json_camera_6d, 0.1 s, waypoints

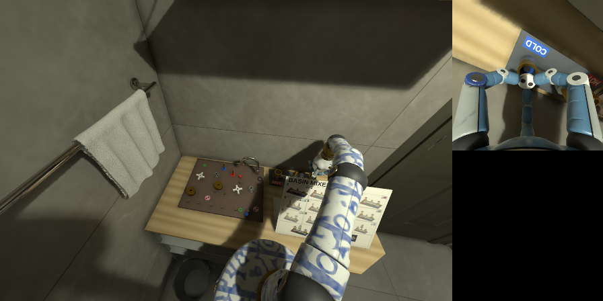R 514 137 918, -1 70 71, -98 -15 13, 24, tips 0 -21 132, 17 9 132, -17 9 132. Base. Camera 835, 0 -71 -71
{"arm": {"position": [0.514, 0.137, 0.918], "rotation": [-0.200, 0.694, -0.692, -0.980, -0.149, 0.134], "gripper": 0.024, "thumb": [0.000, -0.021, 0.132], "index": [0.017, 0.009, 0.132], "middle": [-0.017, 0.009, 0.132]}, "base": [0.000, 0.000, 0.000]}

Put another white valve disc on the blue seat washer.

{"arm": {"position": [0.514, 0.136, 0.918], "rotation": [-0.201, 0.694, -0.691, -0.980, -0.149, 0.135], "gripper": 0.009, "thumb": [0.000, -0.019, 0.130], "index": [0.014, 0.008, 0.131], "middle": [-0.014, 0.007, 0.130]}, "base": [0.000, 0.000, 0.001]}
